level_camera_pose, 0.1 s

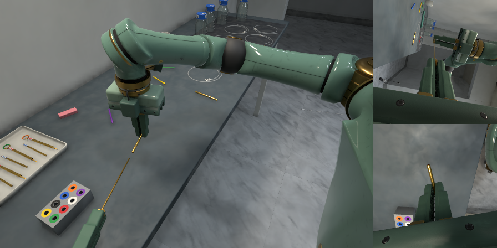R -106 380 413, 0 100 1, 98 1 -22, 4. L -153 388 198, 15 1 99, 0 -100 1, 2. Camera 517, 0 66 75, 100 0 0
R474595353500600501598501478004 L462597299515501599500400501002

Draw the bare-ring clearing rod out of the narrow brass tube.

R475596354500600501598501478000 L462597300515501599500400501000
